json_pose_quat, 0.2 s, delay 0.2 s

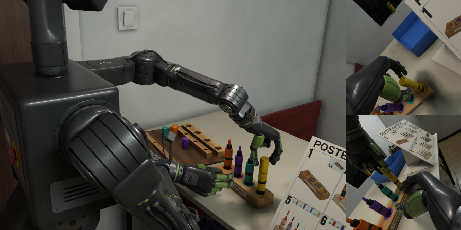R 505 34 844, 96 8 -28, 8 -100 0, 33, tips 15 23 124, 24 70 125, 6 71 125, -10 40 66, -22 39 59. L 589 -41 905, 4 1 -100, -96 27 -3, 35, tips 15 -22 125, 24 -72 125, 6 -72 125, -10 -40 63, -22 -40 56. Base. Camera -148 -699 1405, 50 79 -36, 85 -53 2
{"right": {"position": [0.505, 0.034, 0.844], "rotation": [0.026, -0.798, -0.031, -0.601], "gripper": 0.033, "thumb": [0.015, 0.023, 0.124], "index": [0.024, 0.070, 0.125], "middle": [0.006, 0.071, 0.125], "ring": [-0.010, 0.040, 0.066], "little": [-0.022, 0.039, 0.059]}, "left": {"position": [0.589, -0.041, 0.905], "rotation": [0.018, -0.606, 0.795, -0.008], "gripper": 0.035, "thumb": [0.015, -0.022, 0.125], "index": [0.024, -0.072, 0.125], "middle": [0.006, -0.072, 0.125], "ring": [-0.010, -0.040, 0.063], "little": [-0.022, -0.040, 0.056]}, "base": [0.000, 0.000, 0.000]}

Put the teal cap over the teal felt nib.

{"right": {"index": [0.024, 0.071, 0.125], "ring": [-0.010, 0.040, 0.065], "little": [-0.022, 0.039, 0.060]}, "left": {"position": [0.588, -0.038, 0.924], "rotation": [0.017, -0.609, 0.793, -0.007], "thumb": [0.015, -0.021, 0.125], "index": [0.023, -0.072, 0.125], "ring": [-0.010, -0.040, 0.066], "little": [-0.021, -0.039, 0.059]}}
